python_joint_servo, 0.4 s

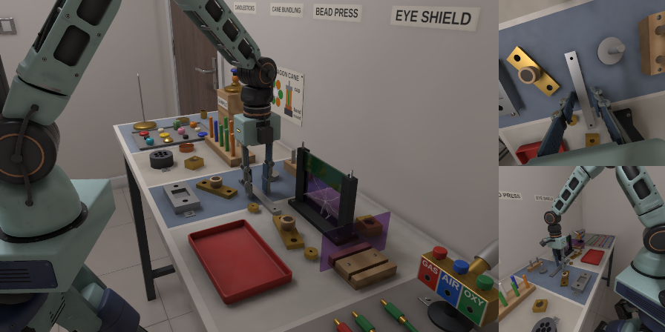R joints -20 29 14 108 -10 44 105, 428 242 29, 0 0 -100, 91 42 0, 37. Torso joints 345. Base. Camera 399 -592 461, 1 91 -41, 100 -2 -1
arm.servo_j([-0.355, 0.505, 0.238, 1.892, -0.169, 0.764, 1.826])
arm.gripper.move(0.037)
torso.move(0.345)
base.move(0.000, 0.000, 0.000)

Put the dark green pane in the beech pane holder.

arm.servo_j([-0.301, 0.373, 0.302, 1.818, -0.135, 0.970, 1.799])
